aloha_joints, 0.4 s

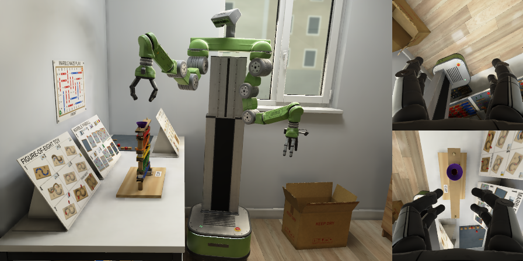R joints 18 54 51 15 59 -150 123, 646 -396 1194, 7 -7 -99, 16 -98 8, 53, tips 18 -35 146, 18 35 146, -18 35 146, -18 -35 146. L joints 51 -26 26 112 120 147 -134, 246 397 866, 0 0 -100, 91 -41 0, 126, tips 18 74 147, 18 -74 147, -18 -74 147, -18 74 147. Torso joints 767. Base. Camera 1960 -26 1350, -97 -9 -22, -10 99 4
[0.886, -0.454, 0.456, 1.961, 2.099, 2.574, -2.346, 1.00, 0.018, 0.074, 0.147, 0.018, -0.074, 0.147, -0.018, -0.074, 0.147, -0.018, 0.074, 0.147, 0.317, 0.935, 0.884, 0.255, 1.027, -2.619, 2.149, 0.42, 0.018, -0.035, 0.146, 0.018, 0.035, 0.146, -0.018, 0.035, 0.146, -0.018, -0.035, 0.146, 0.767, 0.000, 0.000, 0.000]

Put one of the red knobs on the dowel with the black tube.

[0.886, -0.455, 0.457, 1.964, 2.099, 2.575, -2.347, 1.00, 0.018, 0.074, 0.147, 0.018, -0.074, 0.147, -0.018, -0.074, 0.147, -0.018, 0.074, 0.147, 0.377, 0.764, 1.073, 0.227, 1.093, -2.735, 2.022, 0.34, 0.018, -0.029, 0.146, 0.018, 0.029, 0.146, -0.018, 0.028, 0.147, -0.018, -0.031, 0.146, 0.767, 0.000, 0.000, 0.000]
